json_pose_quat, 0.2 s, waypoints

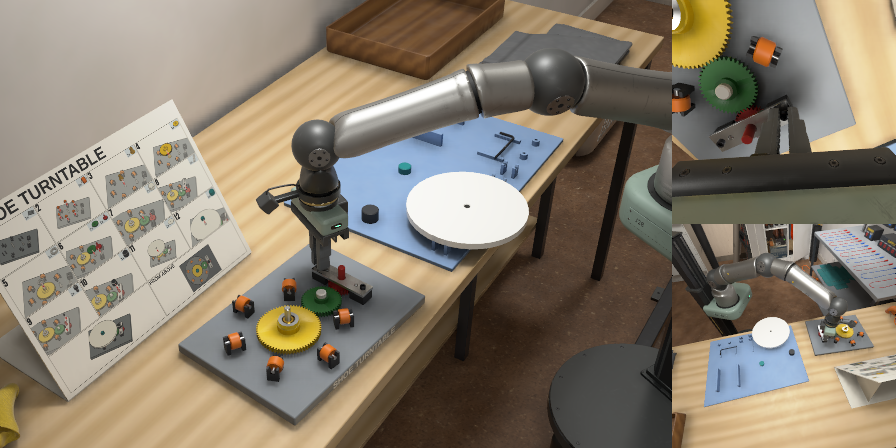R 723 -174 59, 0 0 -100, -1 -100 0, 8. Base. Camera 1254 827 1003, -39 -69 -61, -87 50 -1
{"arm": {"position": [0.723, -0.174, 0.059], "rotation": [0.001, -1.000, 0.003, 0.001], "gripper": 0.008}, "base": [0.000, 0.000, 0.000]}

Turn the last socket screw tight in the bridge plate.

{"arm": {"rotation": [0.000, -1.000, 0.008, 0.001], "gripper": 0.000}}
